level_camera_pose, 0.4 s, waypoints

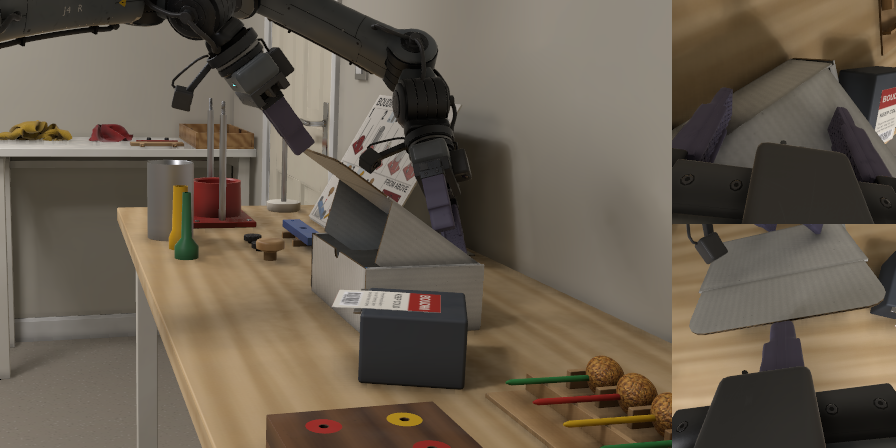R -43 98 1178, 59 79 19, 30 0 -95, 0. L 158 220 1211, 17 82 -55, -29 -49 -82, 92. Base. Camera 1186, 1 17 99, 100 -3 0
R489525545559579519530500405000 L540555553517582445471451418092 B500500500

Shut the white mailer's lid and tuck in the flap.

R491525545559579518530500404000 L539555552517582445471451418092
